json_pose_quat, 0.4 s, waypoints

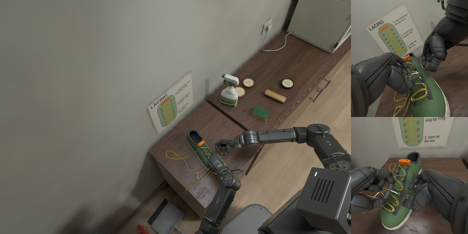R 496 -41 89, -12 70 -70, 99 4 -14, 5, tips 15 27 91, 15 52 92, 5 36 62, -8 34 55, -18 32 50. L 487 0 97, 43 -22 -88, -90 -6 -43, 0, tips 15 -32 90, 17 -44 91, 6 -38 54, -9 -35 49, -18 -35 44. Base. Camera 193 322 1295, 46 -22 -86, -59 -80 -10
{"right": {"position": [0.496, -0.041, 0.089], "rotation": [0.318, -0.658, -0.647, -0.219], "gripper": 0.005, "thumb": [0.015, 0.027, 0.091], "index": [0.015, 0.052, 0.092], "middle": [0.005, 0.036, 0.062], "ring": [-0.008, 0.034, 0.055], "little": [-0.018, 0.032, 0.050]}, "left": {"position": [0.487, 0.000, 0.097], "rotation": [0.076, -0.687, 0.683, -0.237], "gripper": 0.000, "thumb": [0.015, -0.032, 0.090], "index": [0.017, -0.044, 0.091], "middle": [0.006, -0.038, 0.054], "ring": [-0.009, -0.035, 0.049], "little": [-0.018, -0.035, 0.044]}, "base": [0.000, 0.000, 0.000]}

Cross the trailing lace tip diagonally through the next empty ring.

{"right": {"rotation": [0.318, -0.658, -0.647, -0.218], "ring": [-0.008, 0.034, 0.056]}, "left": {"position": [0.489, 0.006, 0.094], "rotation": [0.111, -0.710, 0.673, -0.176], "thumb": [0.015, -0.036, 0.088], "index": [0.017, -0.041, 0.089], "ring": [-0.009, -0.035, 0.048]}}
